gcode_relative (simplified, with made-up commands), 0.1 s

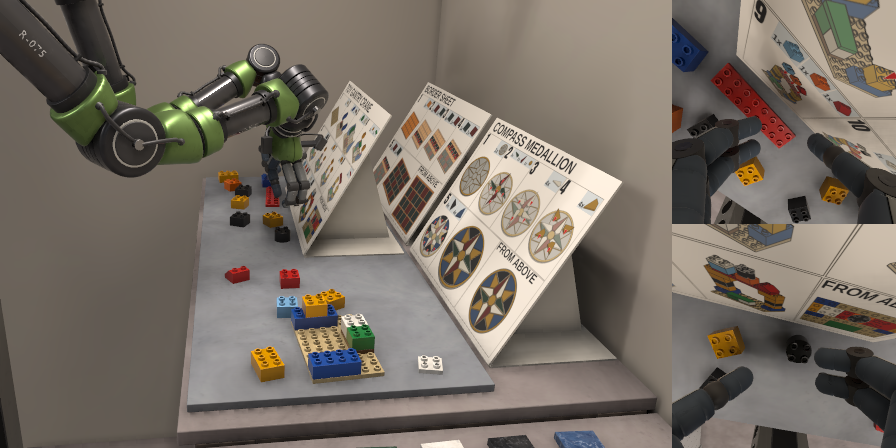R 465 238 84, 0 -1 -100, 48 -87 1, 48, tips 0 -33 130, 12 32 131, -12 32 131. L 444 453 89, 0 -1 -100, 77 -64 0, 41, tips 0 30 145, 12 -28 146, -12 -28 147. Base. Camera 568 -1005 495, 0 94 -34, 100 1 3

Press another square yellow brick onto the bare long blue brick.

T1 G91 G1 X-5.3 Y11.8 Z-7.7 A-0.3 B-0.4 C1.4 S47.5
T2 G91 G1 X-0.4 Y5.6 Z-0.2 A0.1 B-0.2 C0.8 S40.4
